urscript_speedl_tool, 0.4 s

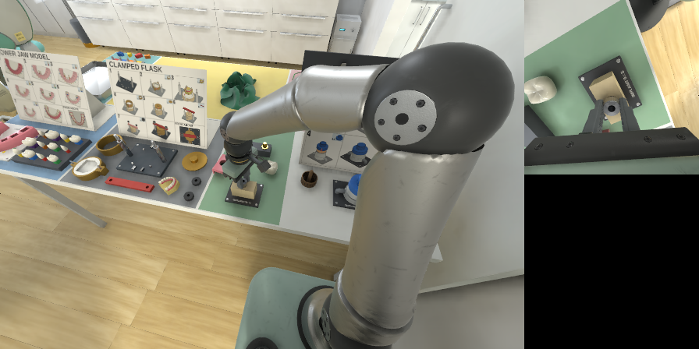R -62 529 370, 0 100 0, -55 0 -83, 24. Camera 605, 0 80 60, 100 0 0

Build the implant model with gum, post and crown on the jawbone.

speedl(in_tool([0.001, 0.002, 0.002, -0.01, 0.00, 2.12]), a=5)
rq_move(225)
